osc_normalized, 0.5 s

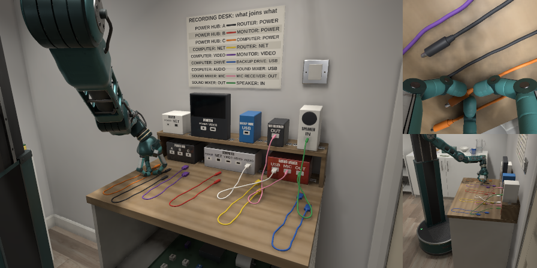R 180 500 1, -1 0 -100, -97 25 0, 12, tips 0 -14 136, 13 7 136, -13 7 136. Base. Camera 213 -501 430, 17 95 -26, 98 -18 -2

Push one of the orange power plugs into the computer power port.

[0.000, 0.000, 0.000, 0.000, 0.000, 0.000, 1.00, 0.000, 0.027, -0.011, -0.028, -0.020, -0.015, 0.029, -0.022, -0.018, 0.000, 0.000, 0.000]
